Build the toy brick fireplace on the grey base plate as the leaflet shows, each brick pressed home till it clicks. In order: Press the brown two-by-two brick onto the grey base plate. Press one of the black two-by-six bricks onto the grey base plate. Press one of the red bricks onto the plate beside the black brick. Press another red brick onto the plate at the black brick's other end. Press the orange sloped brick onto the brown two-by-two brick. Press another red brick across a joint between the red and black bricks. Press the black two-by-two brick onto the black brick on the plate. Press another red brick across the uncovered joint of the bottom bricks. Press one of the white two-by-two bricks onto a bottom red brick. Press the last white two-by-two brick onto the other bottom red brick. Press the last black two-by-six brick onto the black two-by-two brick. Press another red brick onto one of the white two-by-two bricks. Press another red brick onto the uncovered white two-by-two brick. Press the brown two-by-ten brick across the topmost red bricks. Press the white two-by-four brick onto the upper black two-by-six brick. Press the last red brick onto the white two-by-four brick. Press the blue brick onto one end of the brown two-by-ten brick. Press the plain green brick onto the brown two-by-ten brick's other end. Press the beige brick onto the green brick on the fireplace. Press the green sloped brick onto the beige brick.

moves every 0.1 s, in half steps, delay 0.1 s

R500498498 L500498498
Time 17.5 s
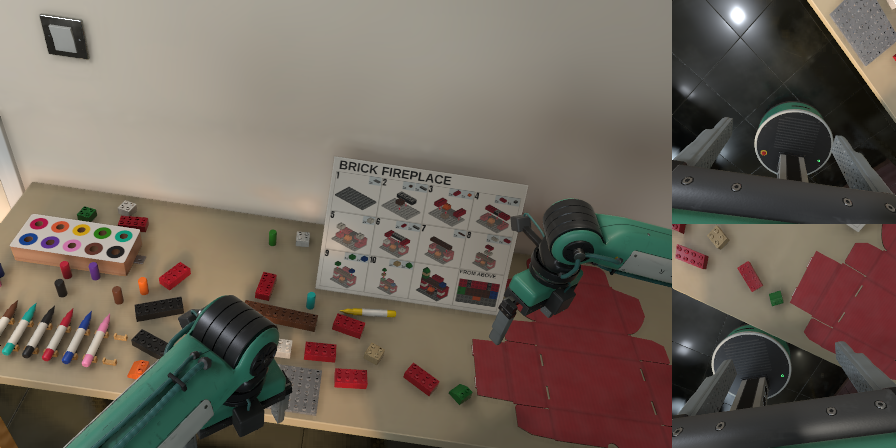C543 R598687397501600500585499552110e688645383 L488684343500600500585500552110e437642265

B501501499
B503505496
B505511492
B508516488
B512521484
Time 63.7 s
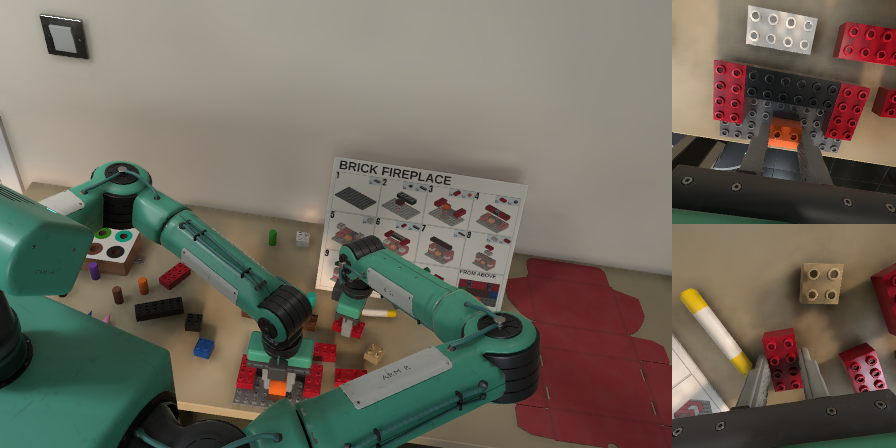C543 R535751439500600500467500405030e572659363 L500745397500600500600500491031e422679448

L494518501
hold
L494520501
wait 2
L496510498
L496502498500500500500
L498500498
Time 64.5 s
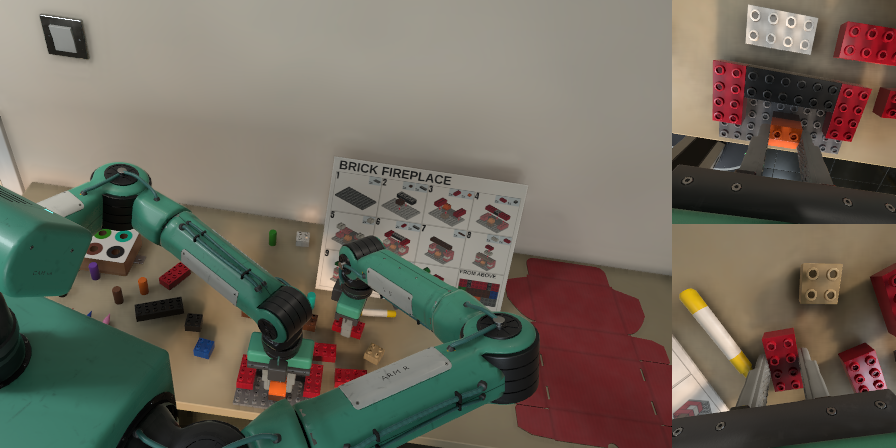C543 R535751439500600500467500405030e572659363 L500745397500600500600500491031e422679448

L498498498500500500510
L498498498500500500509
hold
hold
L496496500
L496486500
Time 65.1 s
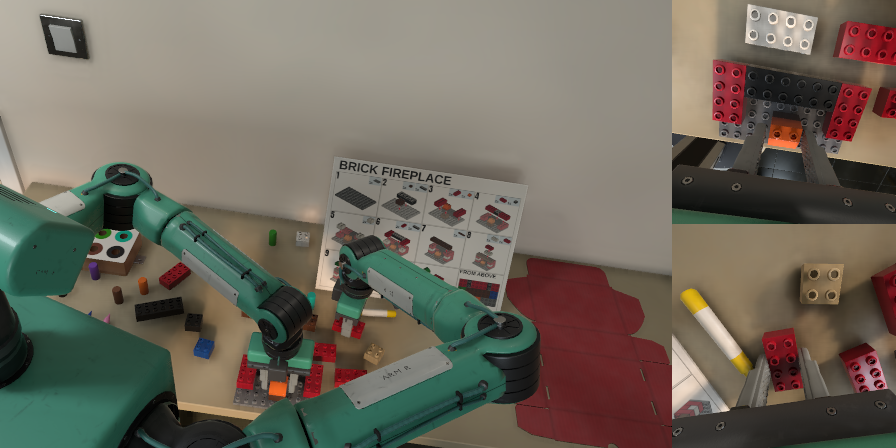C543 R535751439500600500467500405030e572659363 L500745397500600500600500491039e422679448

L496474500
L491464507
L479460516
L461464534
R498498500 L442472550e439478536
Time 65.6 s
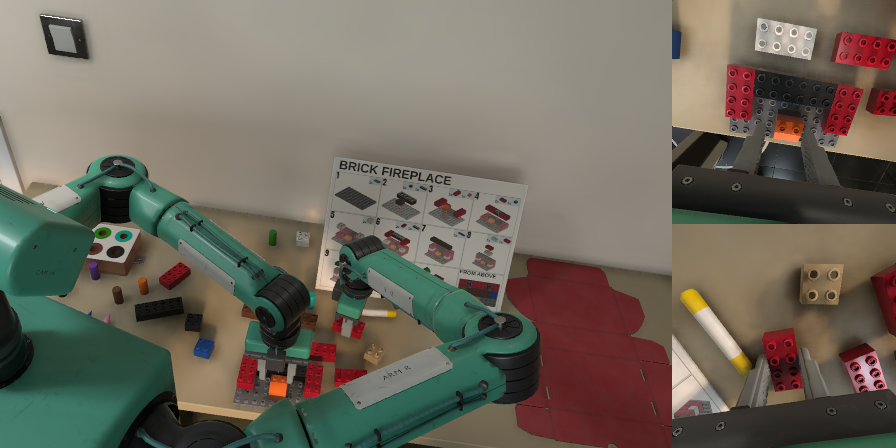C543 R535751439500600500467500405030e572659363 L497737400500600500600500490039e417675452

L431476561
R498494498 L428480565
R498474498 L426484567
R498452498 L424484567
R489436493500498500500e499468494 L424486565e410486526
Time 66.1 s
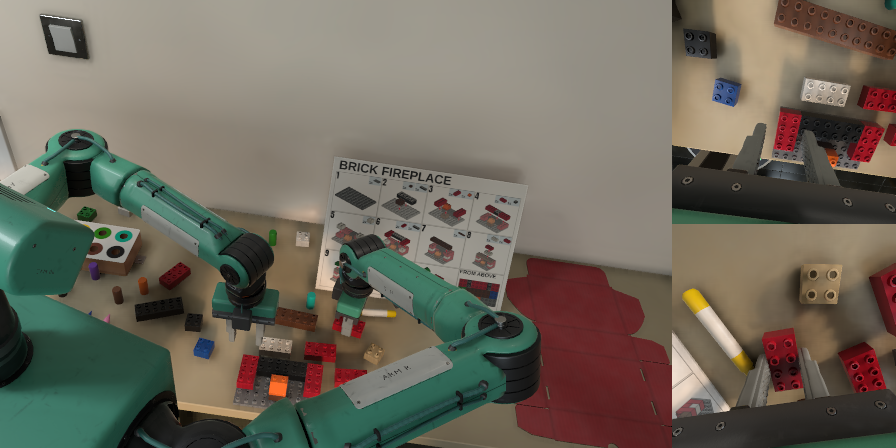C543 R535748439500600500467500405030e573657361 L479732418500600500600500491039e394671462

R476436484500496500500 L424488567
R457446472500494500500 L424490567
R440462461498492500500 L424490567502500502500
R425476453498490500500 L424490567
R419486449498488500500 L426490567e414492500
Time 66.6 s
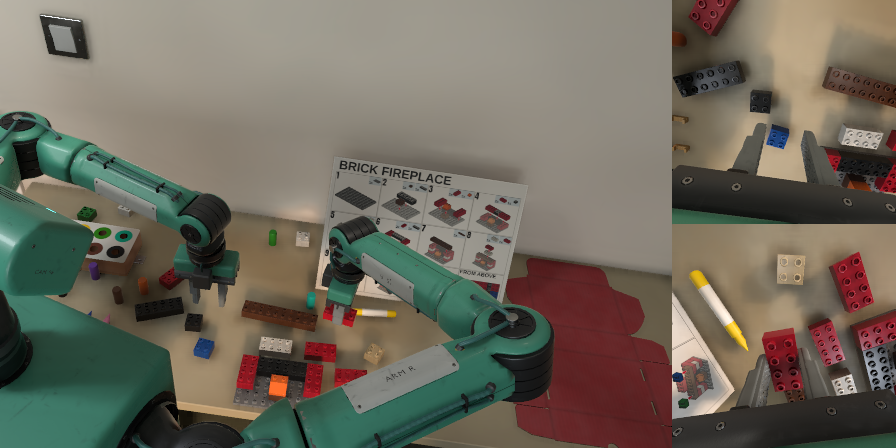C543 R524735432500600500472500404030e573650359 L460729436500600501600500490039e368668466

R417494447500486500500 L426490567e411490496
R417498445500488500500 L424490567e413492492
R419504447498488500500 L426490565e419496489
R419508447498488500500 L426490565e424498485
R423514451500488500500 L426492567e428498483
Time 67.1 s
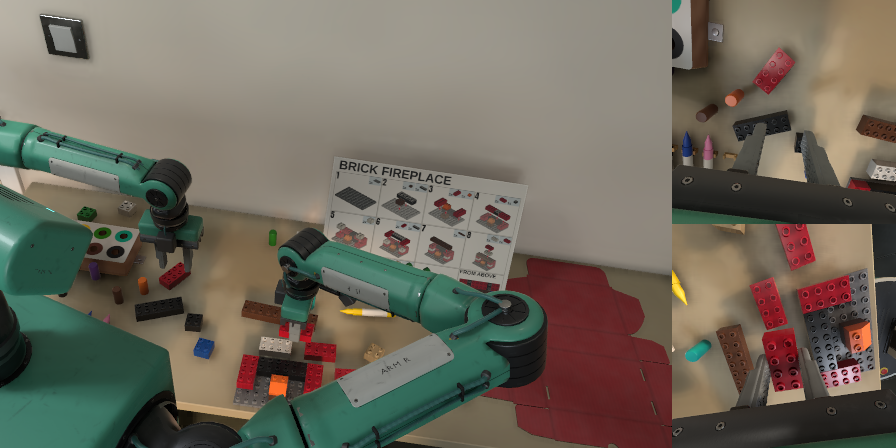C543 R503734419501600499484499401030e569649365 L440726455500600501600500490039e344666464

R431520454500490502500 L424492567e432498480
R449526467498492502500 L424490567e434496478
R470528479 L428492565500500502500e444496479
R487518489500498500500 L433494562e452494480
L441492554e458498482
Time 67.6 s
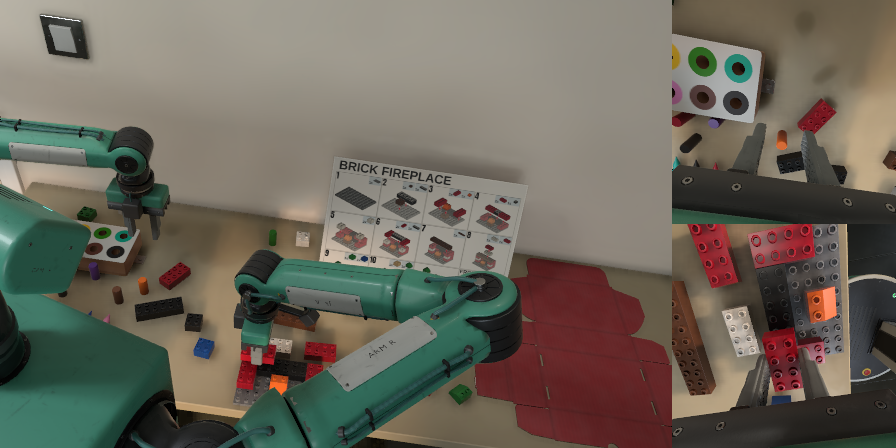C543 R489740410501600499491499400030e566651372 L422725472500600500600500490039e329665459

L455492538
R500498498 L472496523
L489496509
hold
L502498498
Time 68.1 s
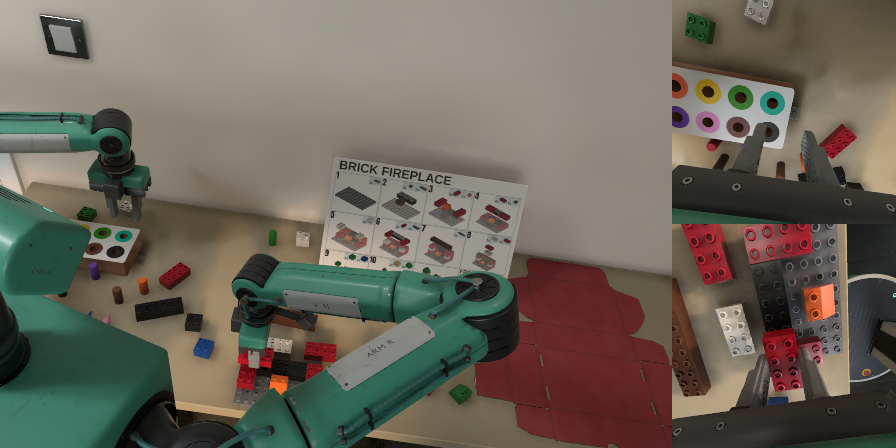C543 R489741410501600499491499400030e565652373 L412723482499600500600501490039e322665456

hold
hold
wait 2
R502498498 L502498496
hold
L502498498
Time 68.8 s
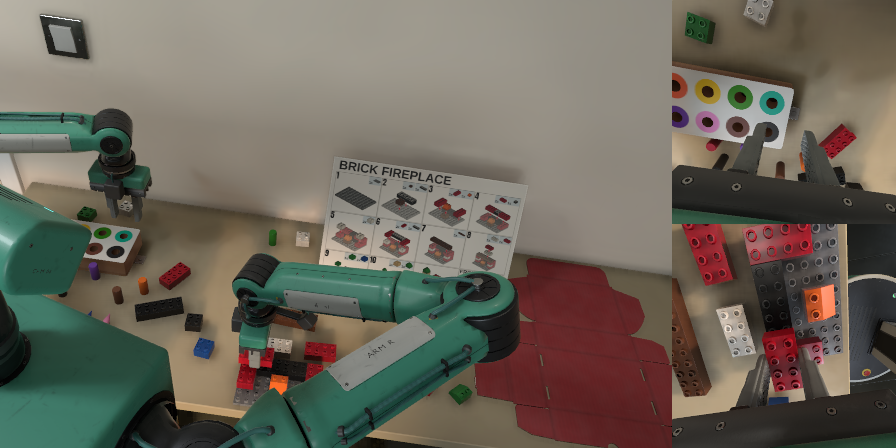C543 R489741410501600499491499400030e566652372 L412723482499600500600501491039e322665456

R500500498
hold
R502504498
R504510500502500500500
R504516500
R502516498
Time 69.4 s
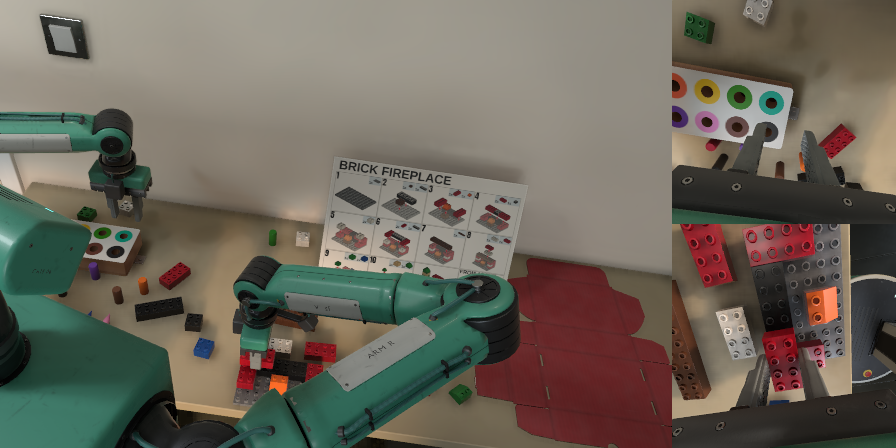C543 R489742410501600500491500400030e566652372 L413723482499600500600501491039e322665456

R500510498
hold
R500502498
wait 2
R502510496
R502518496e497504506
R503526494498500500500e497512506
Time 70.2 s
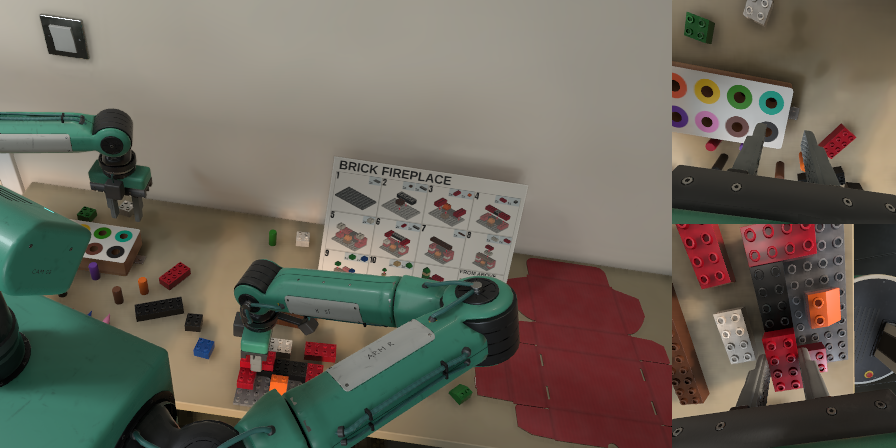C543 R490744410501600500491500400030e566654373 L412723482499600500600501491039e322665456

R503530494e495518509
R503526494
hold
hold
R502514496
R500502498500500500500
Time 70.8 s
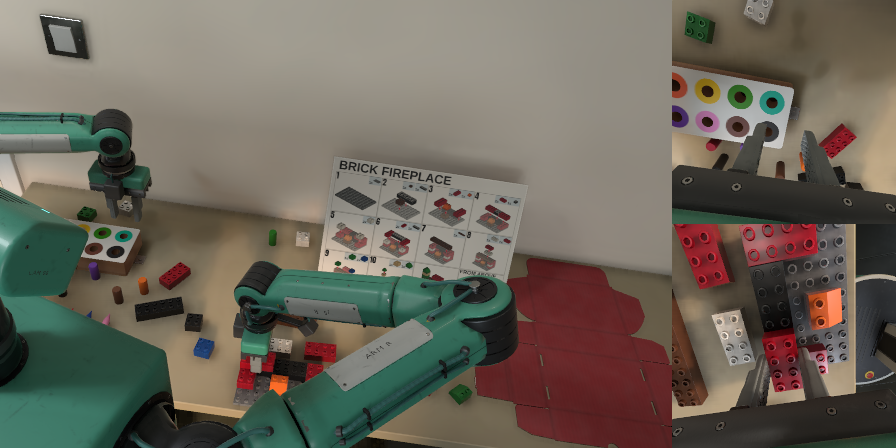C543 R490745410501600500491500400030e566654373 L412724482499600500600501491039e322665456

R500500498
R500500498500500500510
R500500498500500500509
hold
hold
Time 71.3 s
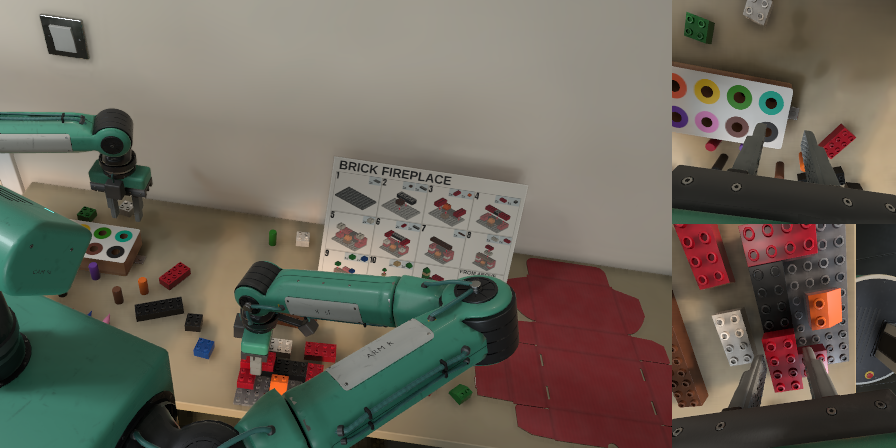C543 R490745410501600500491500400039e566654373 L413723482499600500600501491039e322665456

R500496498
R500484498
R498470498
R490464503
R479464512
R460472526500498500500
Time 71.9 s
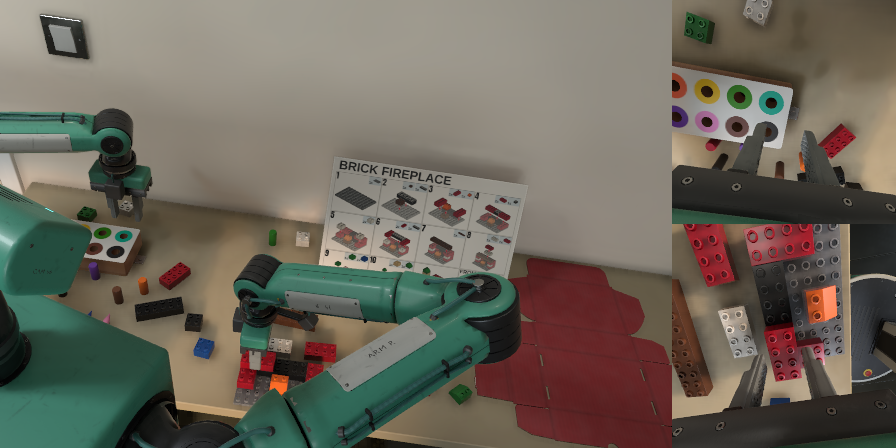C543 R488739411501600500491500400039e565650374 L413723482499600500600501491039e322665456

R443482537500496500511e453488559
R430492545e444496569
R422496549500496500500e433502575
R422502549500496502500e434510568
R424506549e433512562
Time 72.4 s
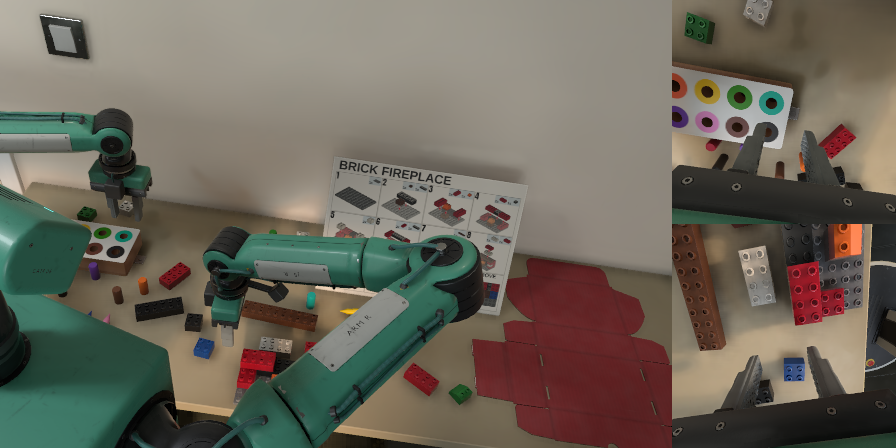C543 R471736423501600499494499400050e549649392 L412723482499600500600501491039e322665456

R430508545502498502500
R435508540502496502500
R453506531
R474506519500498500500
R489502507
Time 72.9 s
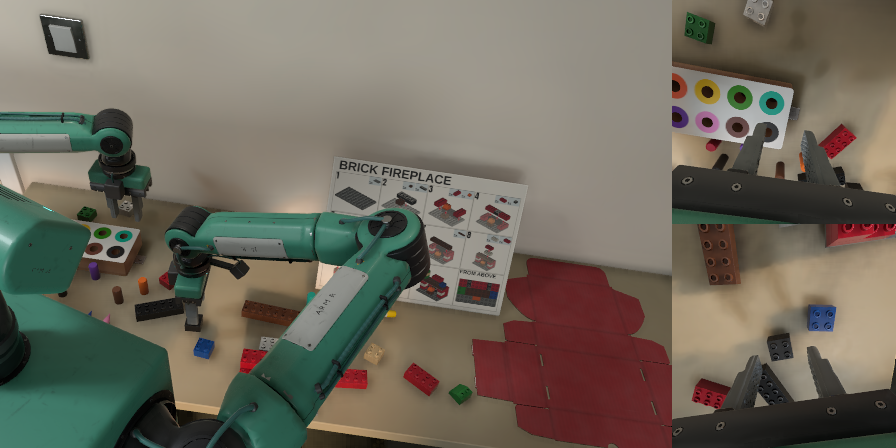C543 R456738434500600500497500400050e537652402 L412724482499600500600501491039e322665456

hold
hold
hold
hold
R502520498
R504540496
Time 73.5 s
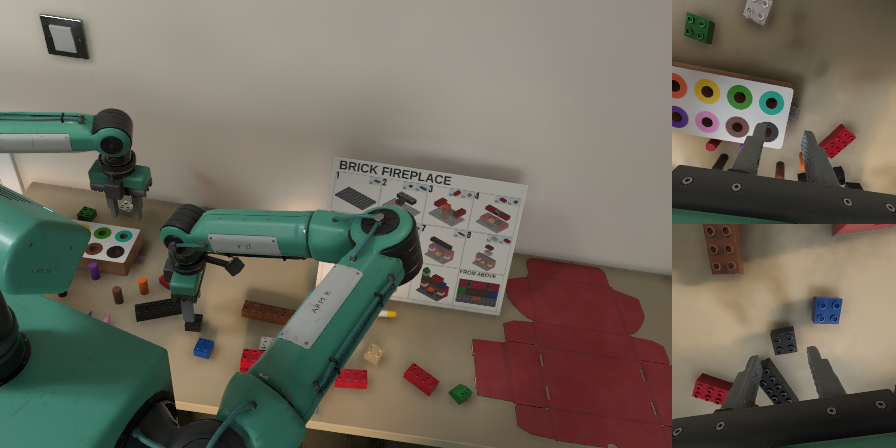C543 R454739435500600500497500400050e535653403 L412723482499600500600501491039e322665456

R504550496
R502546498
R500536498
R500522498
hold
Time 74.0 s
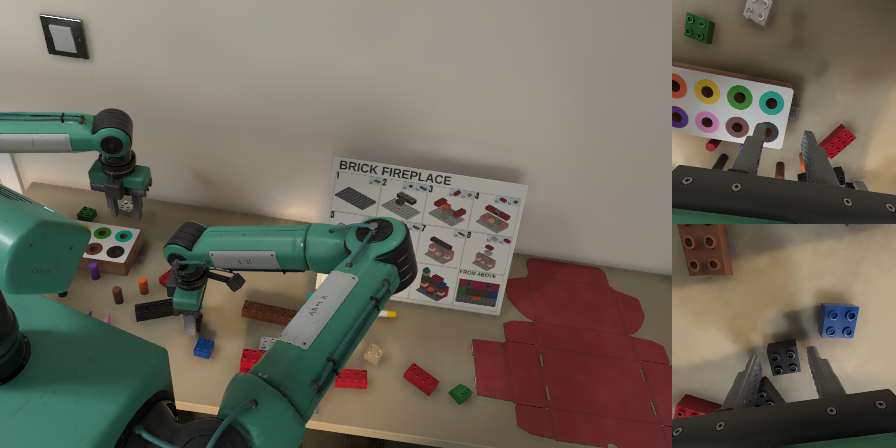C543 R455751435500600500497500400050e534660405 L412723482499600500600501491039e322665456

hold
R502498498502500500460
R502498498500500500460
R502498498500500500460
R500498498500500500469
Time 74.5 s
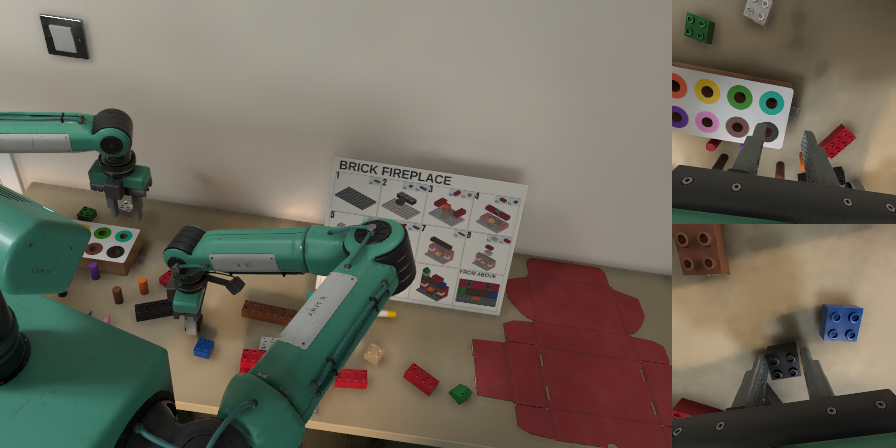C543 R455751435500600500497500400031e534660405 L412723482499600500600501491039e322665456

hold
hold
hold
R502476498
R504452498e505466493
R511436493
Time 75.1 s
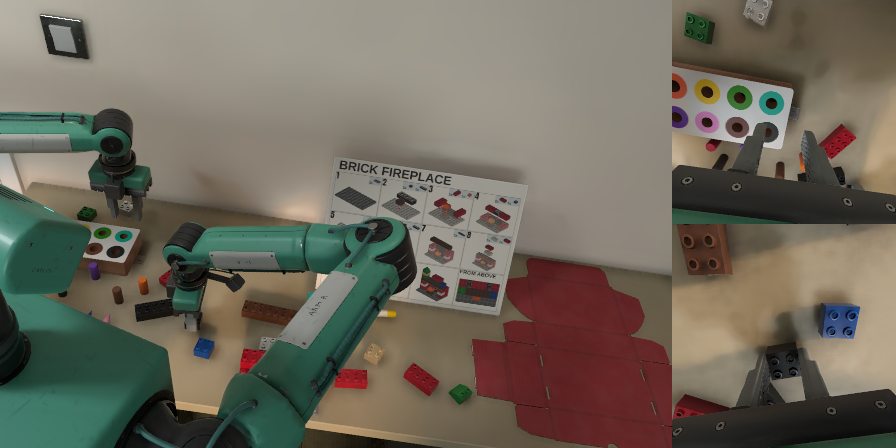C543 R455746435500600500497500400030e535657404 L412724482499600500600501491039e322665456

R523438484
R544450476500502498500
R561464466
R577476459500504500500
R584484454
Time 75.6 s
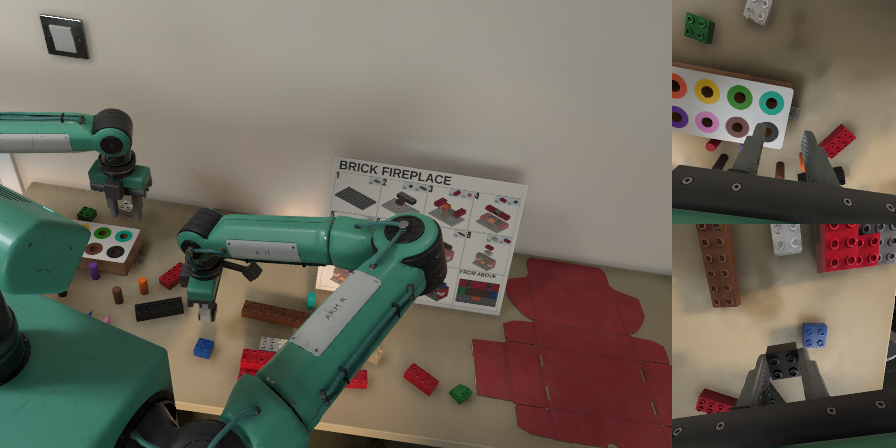C543 R467735428501600500495500400030e547649393 L412723482499600500600501491039e322665456

R584492454500504500500e568492431
R584498454e560492430
R584502454498502498500
R584504456500502498500
R578506457500504498500
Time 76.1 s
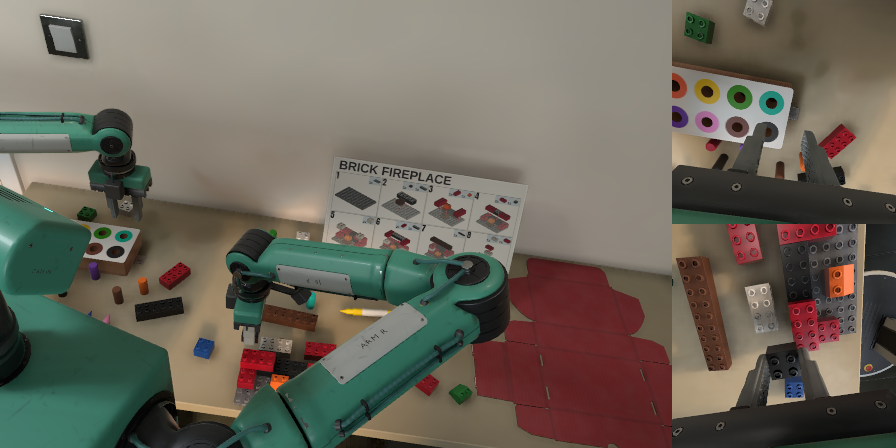C543 R488734417501600500493500400030e562647377 L412723482499600500600501491039e322665456

R569508461
R550508471
R531508483500502500500
R513504491
hold
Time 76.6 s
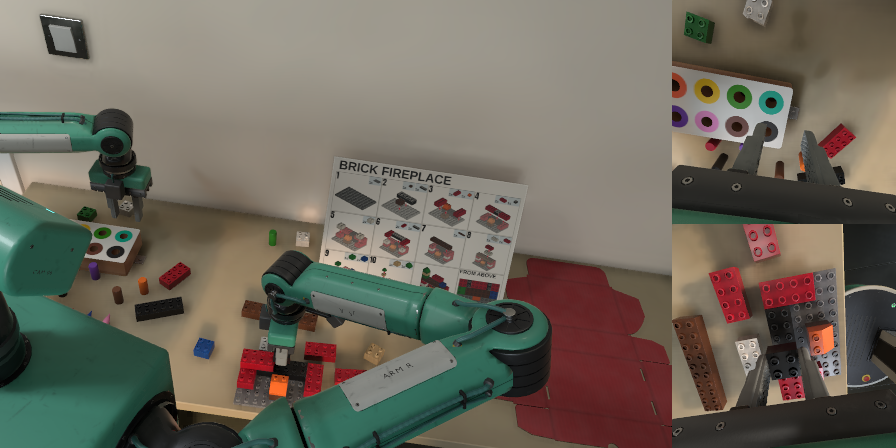C543 R501736409501600500491500400030e572650360 L413723482499600500600501491039e322665456

hold
hold
R502516500
R504530500e499512508
R502530498500500502500e497512508
R498522498
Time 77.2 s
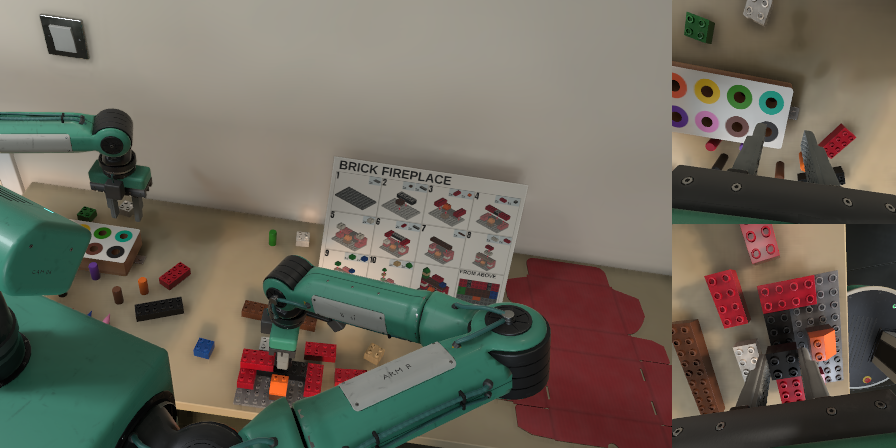C543 R502741409501600499491500400030e572652360 L413723482499600500600501491039e322665456

R498518498
R498514498
hold
hold
hold
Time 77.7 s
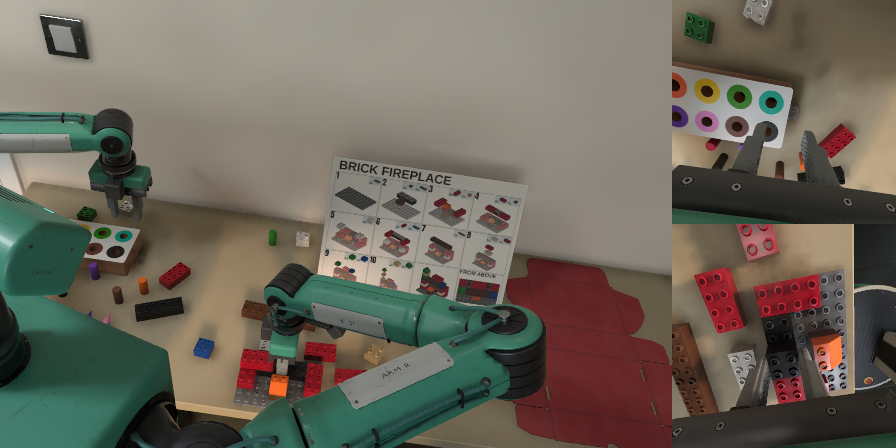C543 R502744409500600500491500400030e572654361 L413723482499600500600501491039e322665456

R498498498
R498494498
hold
R500498498
R500504498
R500506500
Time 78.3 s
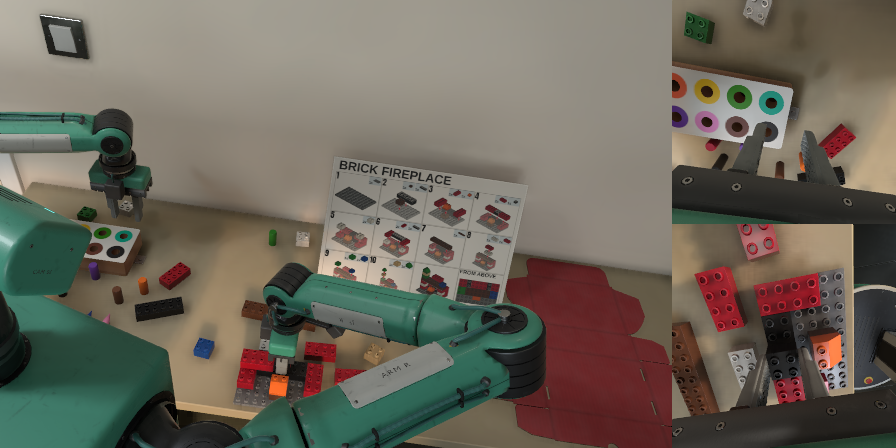C543 R501744409500600500491500400030e572654361 L413723482499600500600501491039e322665456

hold
R500502498
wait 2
R500508498
R500514496
R502518496498500500500
R502518496
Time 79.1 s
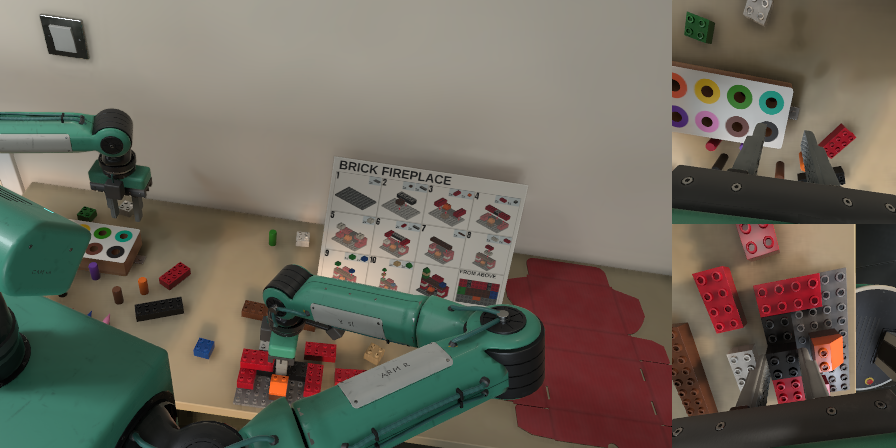C543 R501745409500600500491500400030e572655361 L412723482499600500600501491039e322665456

hold
hold
R500510496500500500500
R500502498
R500500498
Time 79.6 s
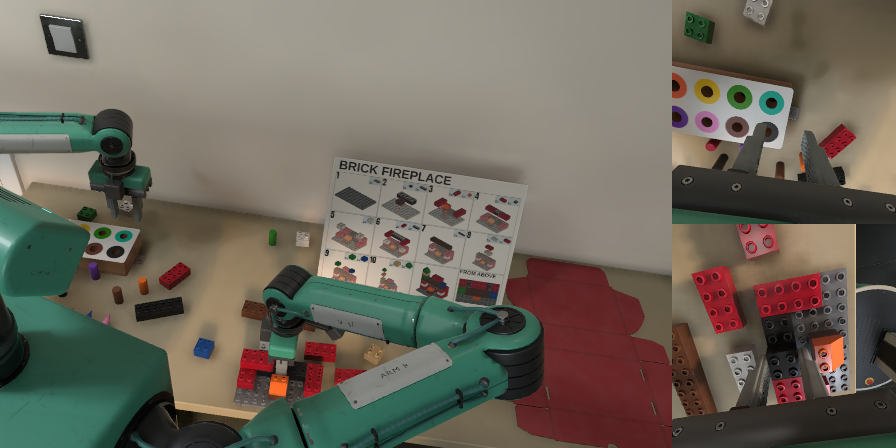C543 R501745409500600500491500400030e572655361 L413724482499600500600501491039e322665456

R500500498500500500510
R500500498500500500509
hold
hold
R500496498
R500484498
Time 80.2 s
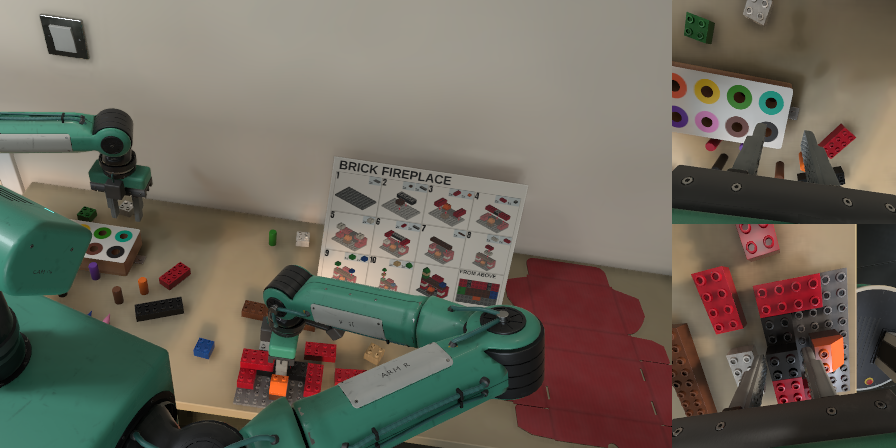C543 R501745409500600500491500400039e572655361 L413723482499600500600501491039e322665456

R502470498
R510464497
R524464496500498500500e508480473
R550472495502496500500e516486452
R574484495502494500511e524498434
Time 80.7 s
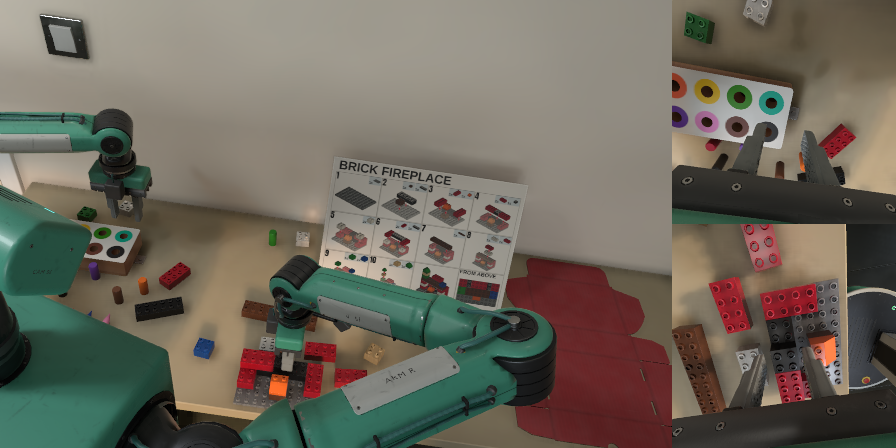C543 R507737409500600500492500400039e575651354 L412723482499600500600501491039e322665456

R590496494500494500500e525508427
R596502493500494500500e521512428
R592506493500494498500
R582508494500494498500
R558508495500494500500
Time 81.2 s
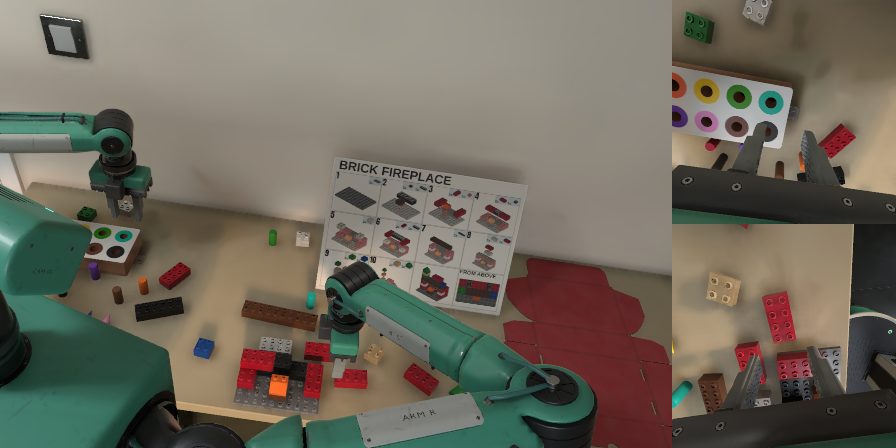C543 R531738407500600500498500400050e580654334 L413723482499600500600501491039e322665456

R536506497
R516502499
R504500498500500498500
hold
hold
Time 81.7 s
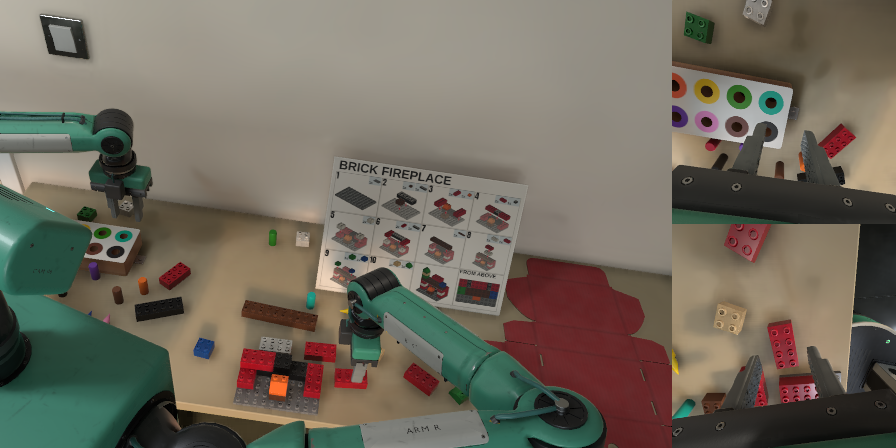C543 R536739407500600500500500400050e581655331 L413723482499600500600501491039e322665456

hold
hold
R498498500
R496498500
hold
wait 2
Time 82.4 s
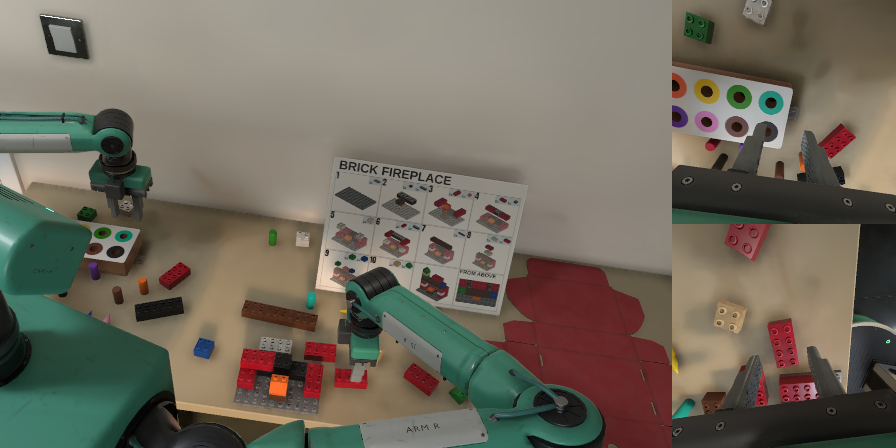C543 R535739407500600500500500400050e581655331 L413723482499600500600501491039e322665456

R498518498
R496538498
R496548498
R496544500e496510524
R498534500
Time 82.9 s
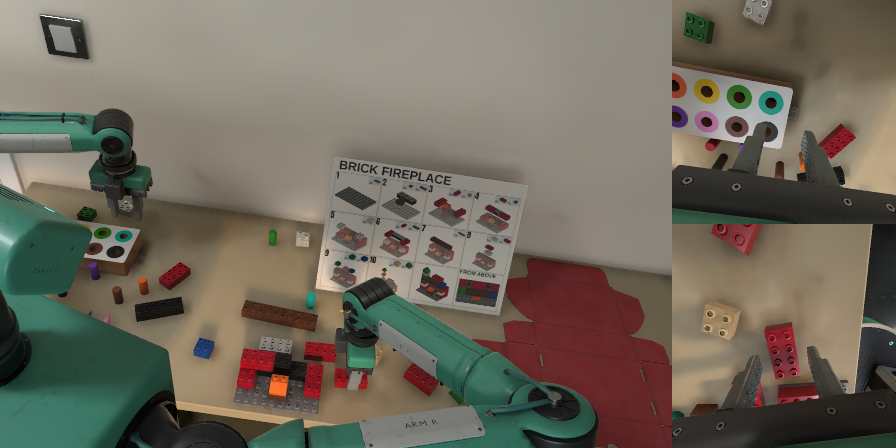C543 R535748407500600500500500400050e581658335 L413723482499600500600501491039e322665456

R500520498
R500510496
hold
hold
R498498500500500500460
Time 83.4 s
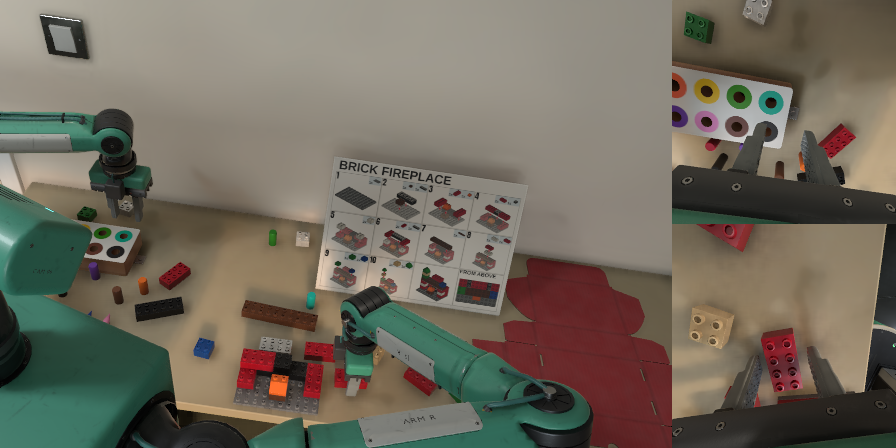C543 R535751407500600500500500400050e581658336 L413723482499600500600501491039e322665456

R498498500500500500460
R500498498500500500460
hold
hold
hold
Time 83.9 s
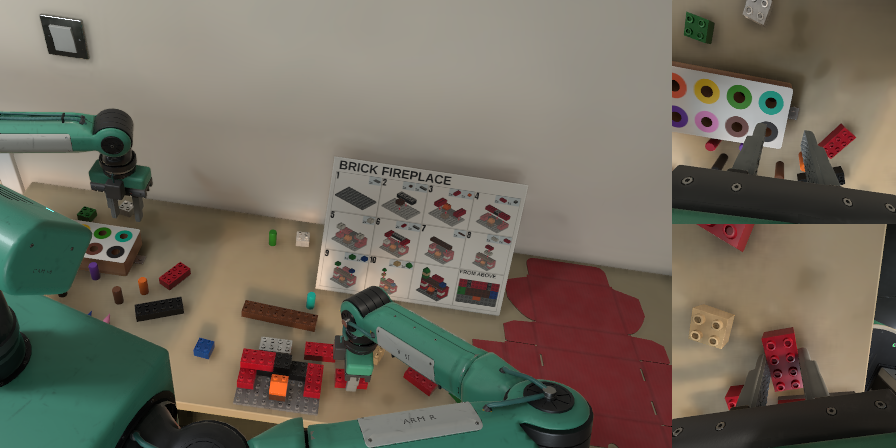C543 R535751407500600500500500400030e581658336 L413723482499600500600501491039e322665456

R498474500 L495508511504502500511
R496448500 L488516525508504499500
R488436499 L479524550514510499500
R476438498500502498500 L471528573522516496500
R454452500500506498500e494474523 L464530590526518494500
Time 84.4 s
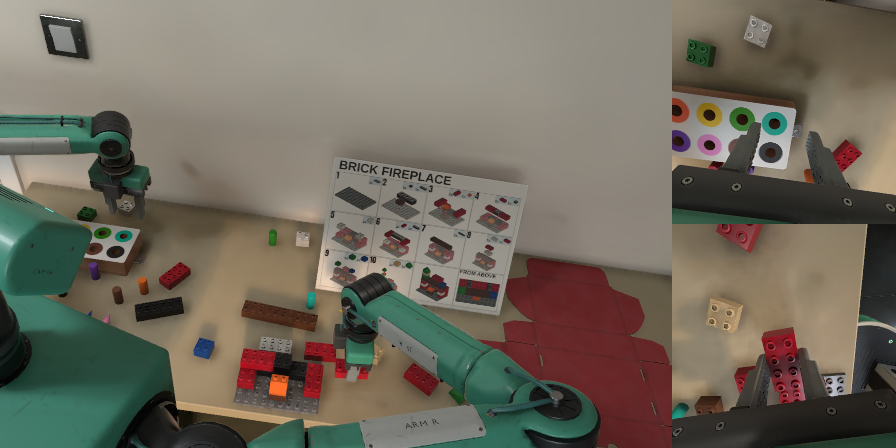C543 R532739407500600500499500400030e580655334 L409728493501599511599501483050e320667455

R434470502500508500500e486476547 L461530596528520493500
R422484501498510500500 L463530594528520493500
R424494501498510500500 L468528583524518494500e483512490
R446502499500506500500 L477522560518512494500e489508493
R466506499 L487518537512508497500
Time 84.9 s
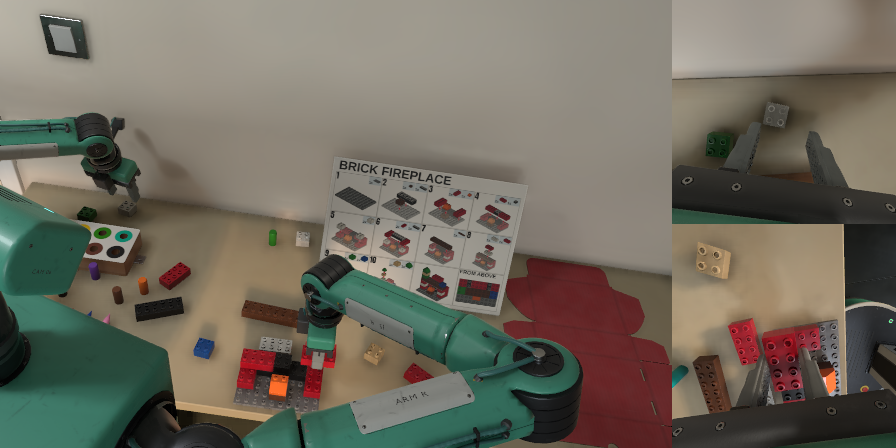C543 R515736408502600499492499400030e577650347 L401737516511595530595500468050e314671452

R484504497500502502500 L495510514
hold
L500496498502500500500
hold
hold
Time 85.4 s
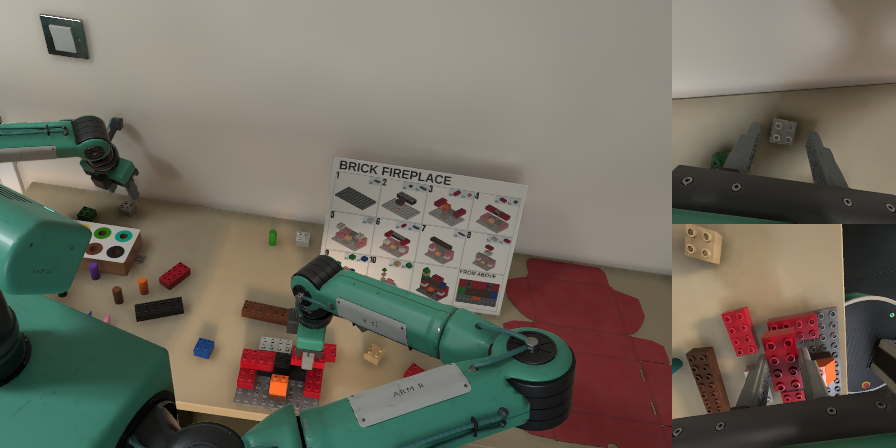C543 R513736408501600499491499400030e576651349 L400738518511594532594500466050e314671451

hold
hold
R502500498
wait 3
R500514498 L502518496
R500530498 L504536496
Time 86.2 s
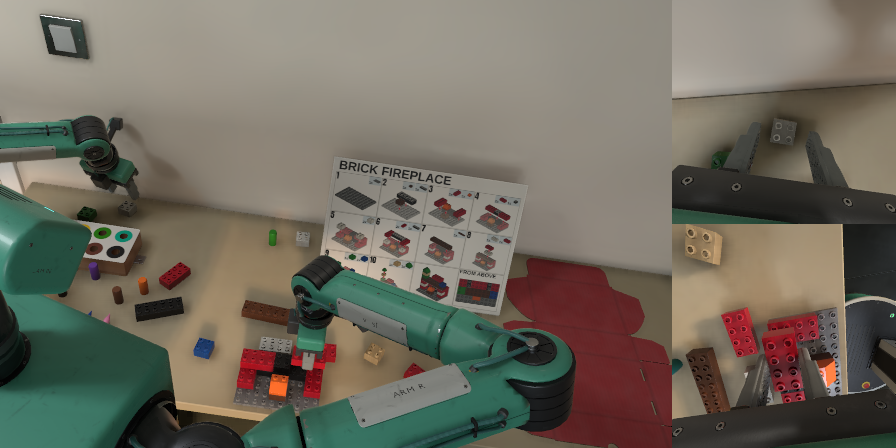C543 R513737408501600499491499400030e577651349 L400738518511594532594500466050e314671451

R500532500 L502546496
R498524500 L502544498500502498500
R498516498 L500532498
R500512496502500502500 L498518498502500500500
L500508496
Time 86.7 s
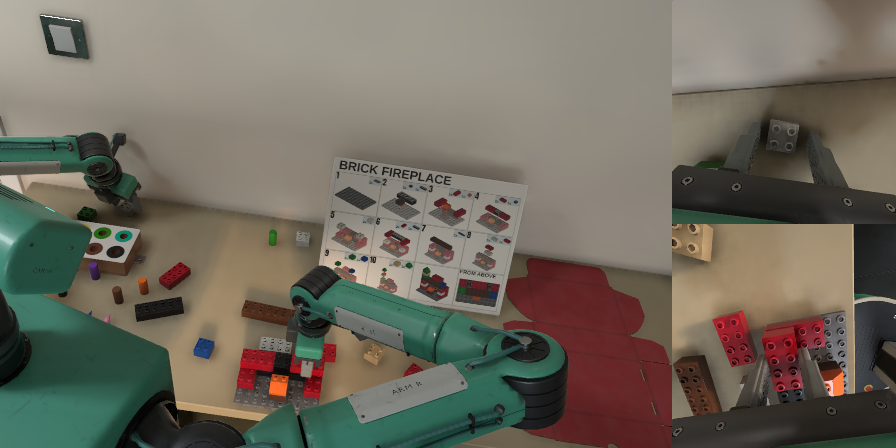C543 R513744408501600499491499400030e577655350 L401749518513594532594499465050e315676452

R500502498500500500500
R500502498
L500498500500500500460
L498498500500500500460
L500498498500500500460
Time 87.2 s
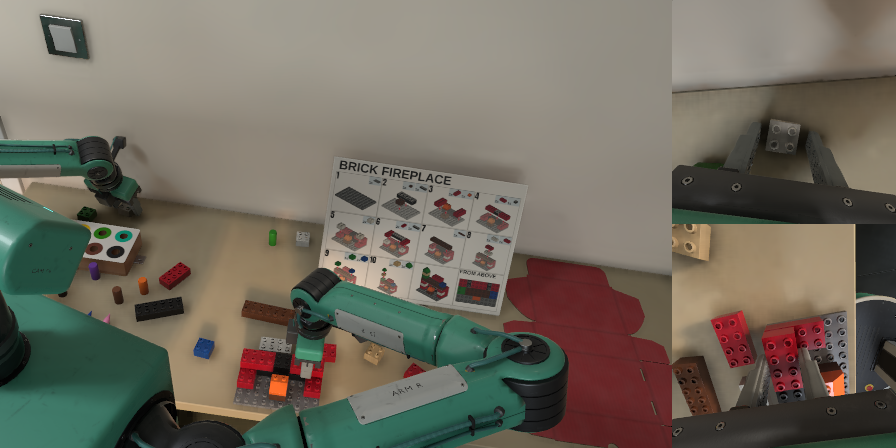C543 R513744408500600500491500400030e577655350 L401750517512594533594500466036e315677452

L500498498500500500469
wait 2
R502510496
R502518496
R502526496498500500500
R501530494
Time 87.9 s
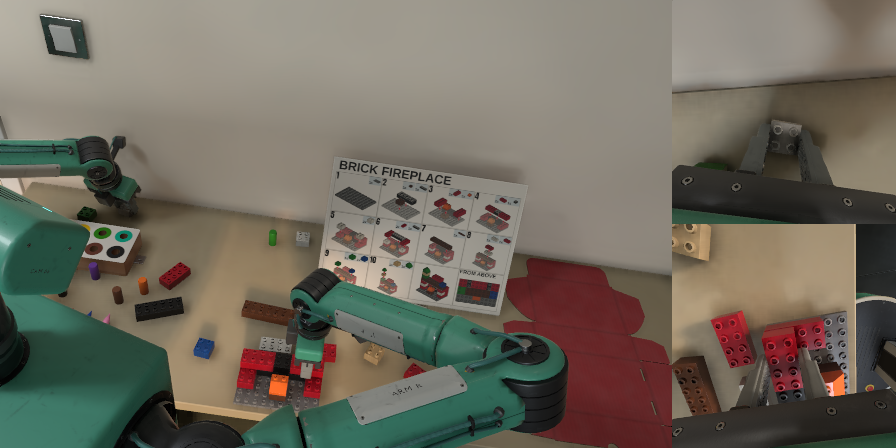C543 R513745408500600500491500400030e577655351 L400750517512594533594500466030e315677452

R501526494
hold
hold
R502514496 L502474500
R500502498500500500500 L502452498e496476500
R500500500 L509438489
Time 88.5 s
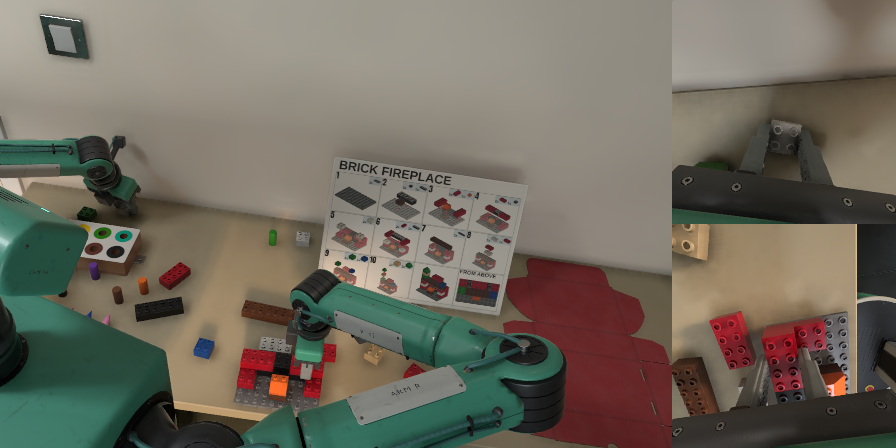C543 R513745408500600500491500400030e577656351 L401747517512594533594500466030e315674452

R500500500500500500510 L518436476500498500500
R500500498500500500509 L534446455500496500500
R500498498 L548458435500496500500
R500486498e498490500 L559470422500496500500
R500472500e498482498 L562480416500494500500e534492517
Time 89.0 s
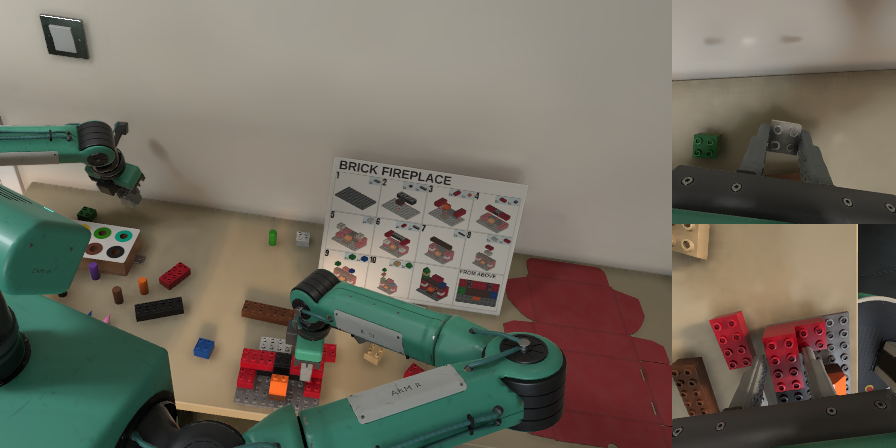C543 R513745408500600499491499400039e576655351 L409733506511594533595500468030e317670453

R499464508e496480502 L564488416500494500500e542492520
R496460522 L564490416500496500500e546498524
R494464547 L564496414500496500500e553504525
R492466569 L564498416500494500500e559504527
R490470583 L564498416500494500500e569504528
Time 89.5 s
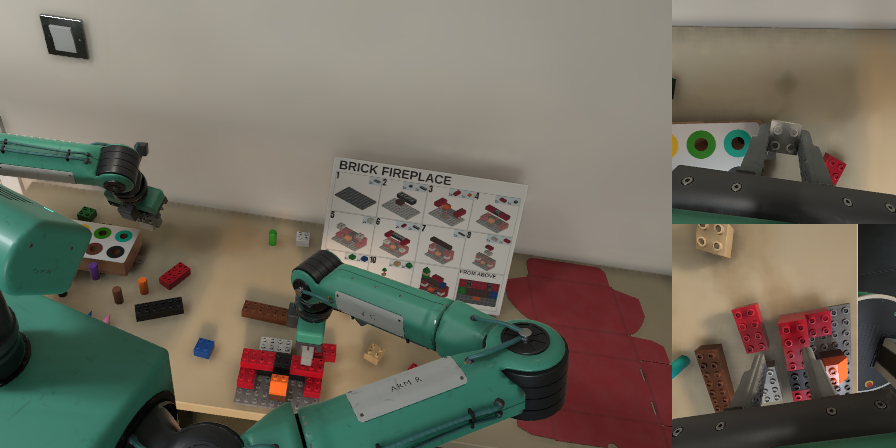C543 R512736416500600500491500400039e573649356 L426731483509593534596500473030e329670459

R488470591e466488565 L564498414498494498500e572504523
R488472591 L564500414498494498500
R488472591 L564500414500496500500
R488480591 L564504412500496500500
R489478593 L564502414500494500500e596510515
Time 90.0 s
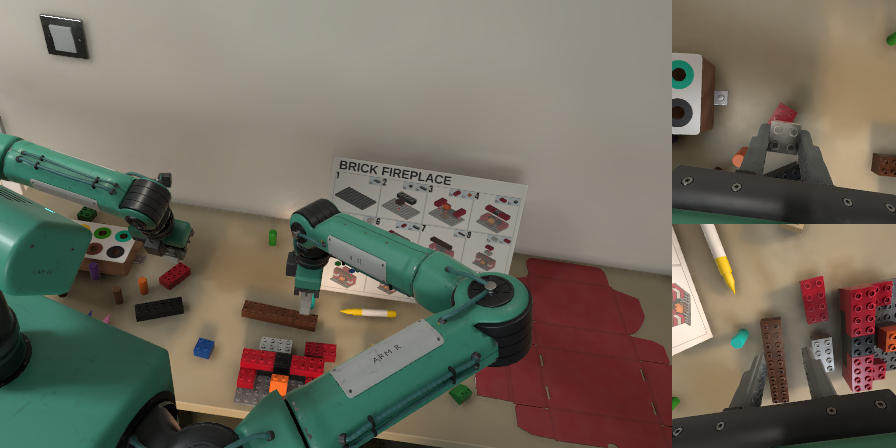C543 R510729438500600499491499400039e566647370 L441731462508594534597500478030e346671464

R490480587500500500500 L564502414500494500500e601506511
R491482575 L564502414500494500500
R493484553 L564504414
R495486533 L564504416500496498500
R497492514 L564502414500494498500e611514482
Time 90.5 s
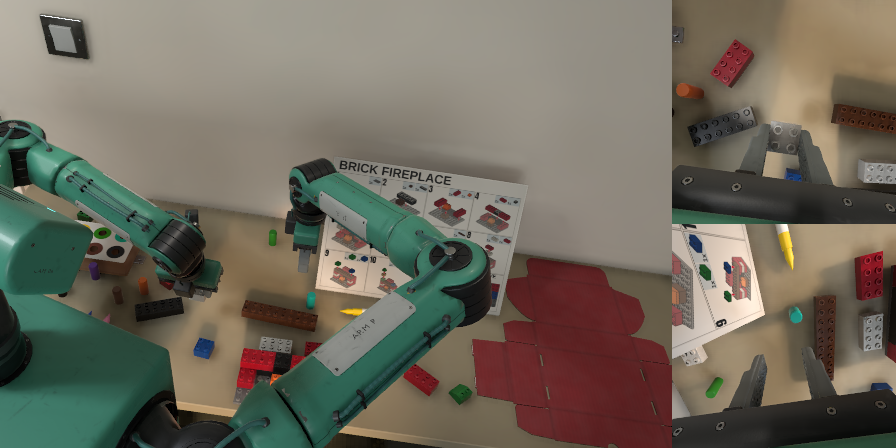C543 R508724461500600498491498400039e555648385 L460733437506594535599500483030e380675465

L564502414500494500500
L564504414500494500500
L562506414e603498466
L559504422500496498500e595474465
L554504429500496498500e585484462
